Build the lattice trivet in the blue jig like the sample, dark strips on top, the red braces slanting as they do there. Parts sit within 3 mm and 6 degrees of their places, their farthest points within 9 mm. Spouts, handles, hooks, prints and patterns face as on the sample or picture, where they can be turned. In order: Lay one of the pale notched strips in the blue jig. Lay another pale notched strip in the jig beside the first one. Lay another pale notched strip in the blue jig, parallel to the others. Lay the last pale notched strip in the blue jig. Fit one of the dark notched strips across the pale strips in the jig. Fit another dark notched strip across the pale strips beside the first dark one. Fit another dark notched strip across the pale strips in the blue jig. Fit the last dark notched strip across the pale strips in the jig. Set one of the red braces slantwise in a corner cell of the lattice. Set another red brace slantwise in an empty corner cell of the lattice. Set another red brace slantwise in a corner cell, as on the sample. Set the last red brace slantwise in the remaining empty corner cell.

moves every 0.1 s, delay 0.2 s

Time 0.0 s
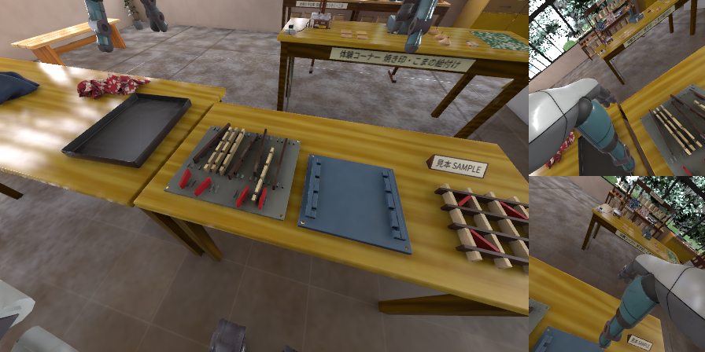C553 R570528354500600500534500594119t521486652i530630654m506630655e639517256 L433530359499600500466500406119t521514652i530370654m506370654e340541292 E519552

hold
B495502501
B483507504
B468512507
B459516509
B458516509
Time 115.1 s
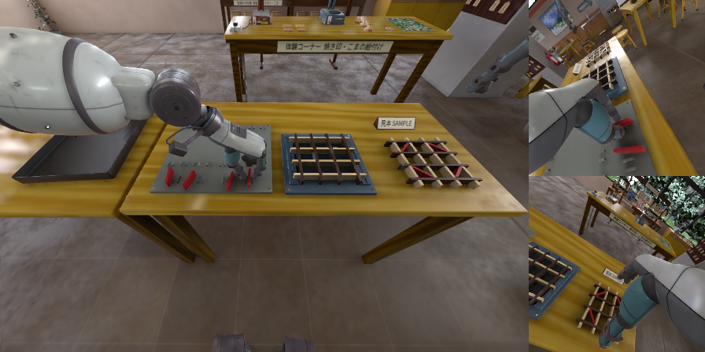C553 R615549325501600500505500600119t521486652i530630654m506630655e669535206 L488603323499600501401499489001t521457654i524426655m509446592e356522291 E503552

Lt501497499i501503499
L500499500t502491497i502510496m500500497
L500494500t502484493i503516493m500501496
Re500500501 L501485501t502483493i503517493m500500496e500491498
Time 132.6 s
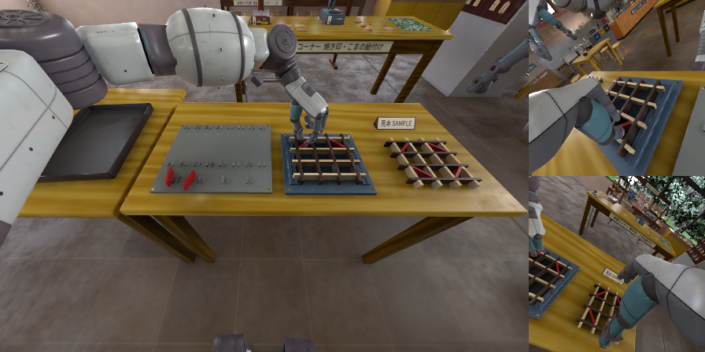C553 R615549325501600500505500600119t521486652i530630654m506630655e669535206 L532597356508600495419510558003t521459653i524425655m509447589e411533326 E503552

L450490479500493501500m499499502e447488476
L448495479499492501500m499499502e446491472
L449496480500492502500m500499501e449492470
L449497479500492502500e450495467
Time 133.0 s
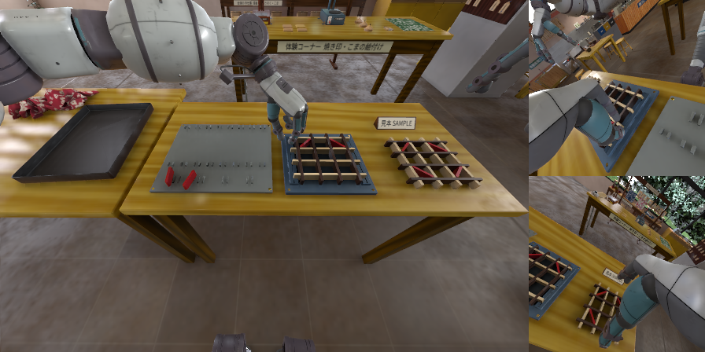C553 R615549325500600500505500600119t521486652i530630654m506630655e669535206 L513591348507600497414508550003t521459653i524425655m508446592e392526318 E503552

L448498478499491502500e450495463
L448499479499491502500e453495461
L449500479500491502500e454498458
L449502479500492502500e457502456
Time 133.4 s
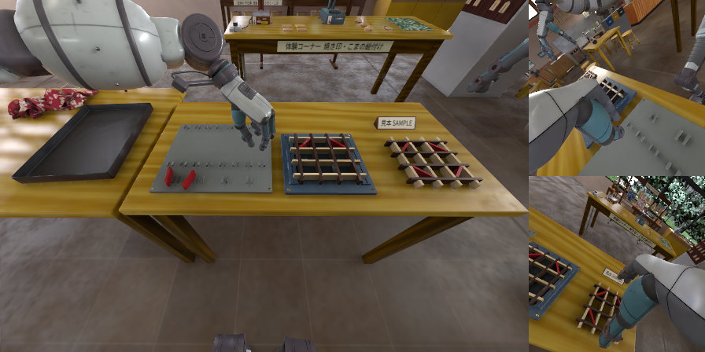C553 R615549325500600500505500600119t521486652i530630654m506630655e669535206 L490590339505600498408505538003t521459653i524425655m509446593e370524304 E503552

L449502479500492502500e459503453
L448504479500492502500e463504452
L449506479499492502500
L451507480499493502500
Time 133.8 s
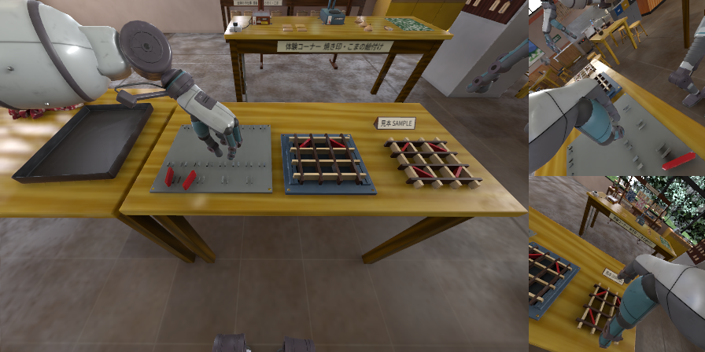C553 R615549325500600500505500600119t521486652i530630654m506630655e669535206 L468591331503600500403503526003t521459653i524425655m509446593e351524285 E503552

L456509483500495502500
L468511487500496502500
L480512492e490504482
L491508497
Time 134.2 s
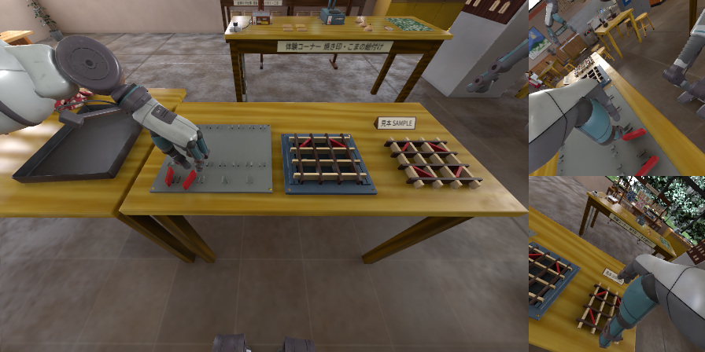C553 R615549325500600500505500600119t521486652i530630654m506630655e669535206 L449594323501600501401501517003t521459653i524425655m509446593e337529264 E503552

hold
hold
hold
L500505500
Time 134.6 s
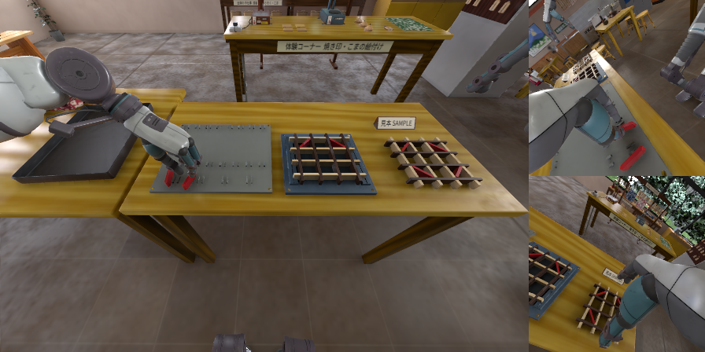C553 R615549325501600500505500600119t521486652i530630654m506630655e669535206 L445597322500600500401500516003t521459653i524425655m509446593e334530258 E503552

L501511501
L501514501
L500513501
L500508500
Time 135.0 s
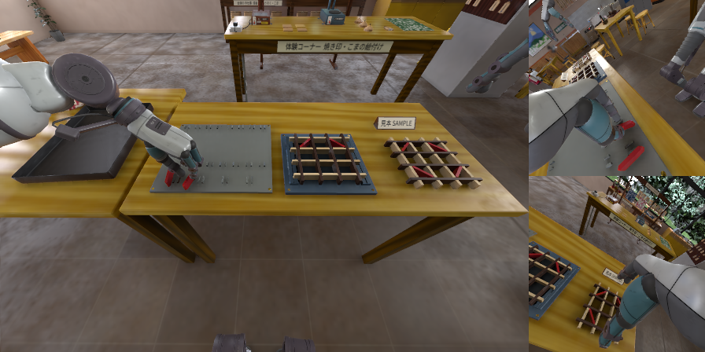C553 R615549325501600500505500600119t521486652i530630654m506630655e669535206 L445600322500600500401500516003t521459653i524425655m509446593e334531259 E503552

hold
hold
hold
L500500500
Lt500497500i500505500
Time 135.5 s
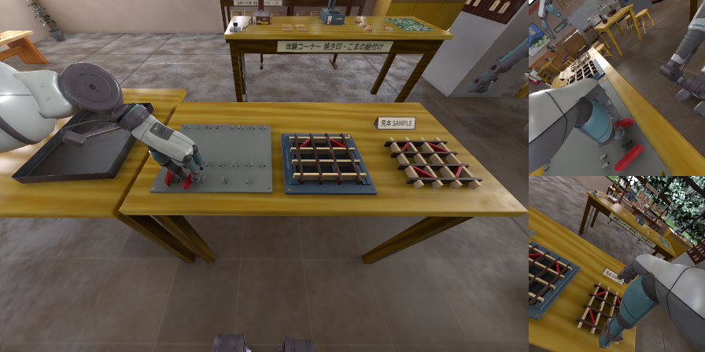C553 R615549325501600500505500600119t521486652i530630654m506630655e669535206 L445603322500600500401500516003t521459653i524425655m509446593e334532260 E503552

L500501500t500496500i501506500
Lt500496500i501507499
L500501500t500496500i501507499
Lt500498499i500504499
Lt501491497i502509497m500500497
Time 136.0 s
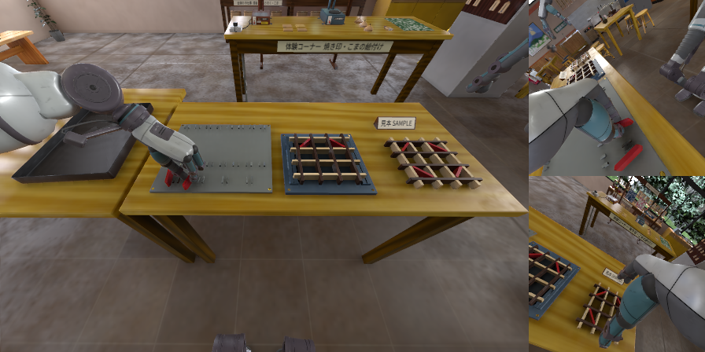C553 R615549325501600500505500600119t521486652i530630654m506630655e669535206 L445603322500600500401500516000t521456653i524431655m509446593e334532260 E503552

L500496500t502484495i503516494m500501496
L500489500t502482494i503517493m500500496
L503480500t502482494i503518493m500500496
L509471500500501500500m500500496e503489506
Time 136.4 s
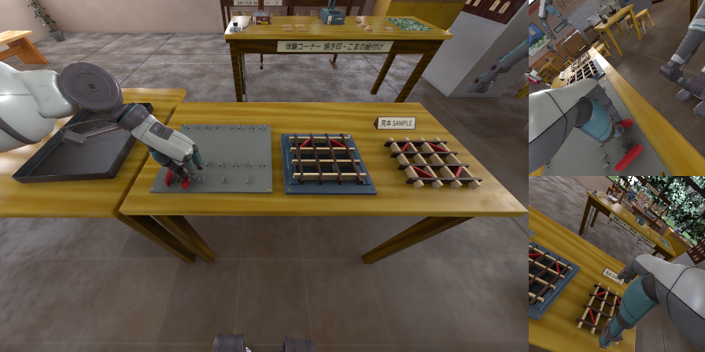C553 R615549325501600500505500600119t521486652i530630654m506630655e669535206 L445602322500600500401500516000t521454653i525432655m509446590e334532260 E503552

L522470502500503500500m500500496e509485517
L539477504500504499500m500500496e517485532
L550487504500506499500e524486542
L553491505501506500500t503483494m500500496e529484545
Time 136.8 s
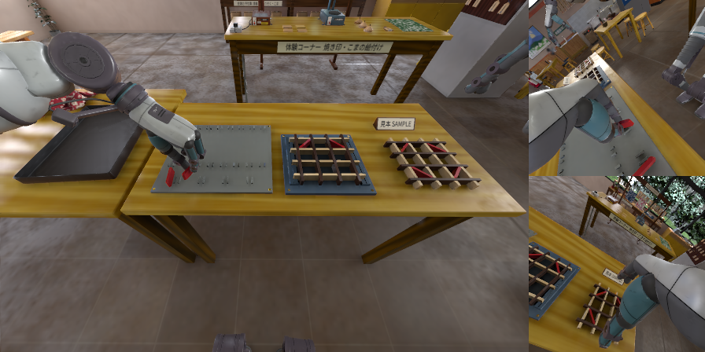C553 R615549325501600500505500600119t521486652i530630654m506630655e669535206 L452591323500600501402500518000t521454653i526433655m509446584e336528263 E503552

L553493504502507499500e530486543
L553494503502507499500e535490544
L553496503501508499500m500498498e537490543
L554497504501508498500e539492541
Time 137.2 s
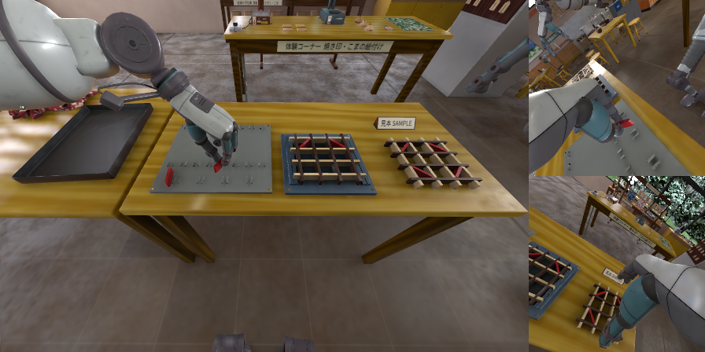C553 R615549325501600500505500600119t521486652i530630654m506630655e669535206 L474587324501600502404500528000t521454653i526432655m509446580e348522281 E503552

L554497505501508498500e541494539
L553498504502508498500e541496536
L553499504502508498500e545498535
L553499504502508499500e546499533
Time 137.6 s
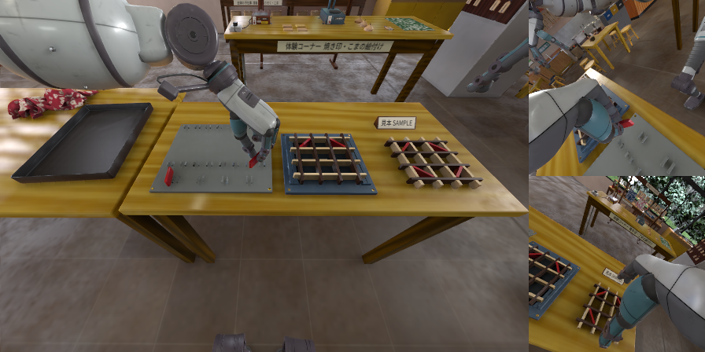C553 R615549325501600500505500600119t521486652i530630654m506630655e669535206 L497585325502600503408501539000t521454653i526432655m509444578e365517299 E503552

L553501503501508499500e548501531
L553501504502508498500e548499527
L553502504502508498500e549501525
L552503504502507499500e551506523
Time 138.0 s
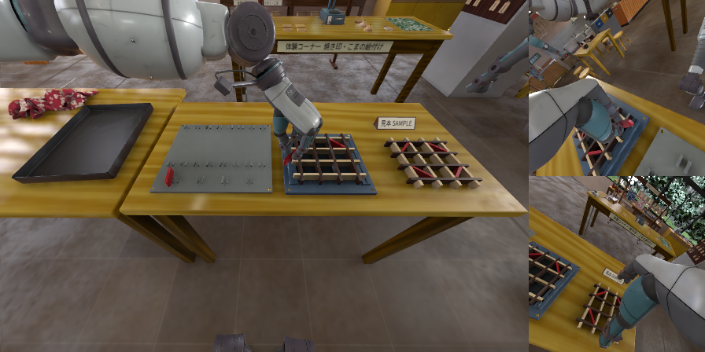C553 R615549325501600500505500600119t521486652i530630654m506630655e669535206 L520585327504600504413501550000t521454653i526432655m509444578e386517313 E503552

L553504504502507499500e550505520
L553505504501506499500e550505517
L550508503501505499500t504483494e548507514
L545511503501505499500e544509511
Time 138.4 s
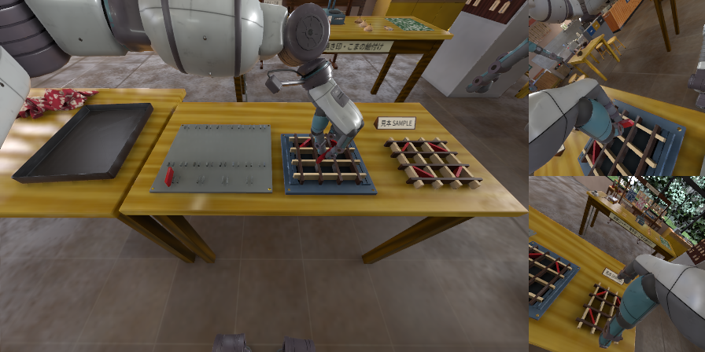C553 R615549325501600500505500600119t521486652i530630654m506630655e669534206 L542586328506600506419501559000t521454653i526432655m509444578e408518323 E503552

L533514503501503499500
L515517502501501499500
L503513501
L498507500501500499500
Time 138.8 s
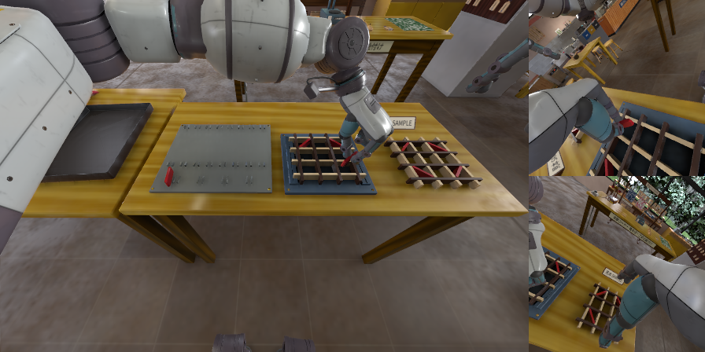C553 R615549325501600500505500600119t521486652i530630654m506630655e669535206 L559592329507600506423502564000t522454653i526432655m509444578e427522328 E503552

hold
hold
hold
L500500500499499499500
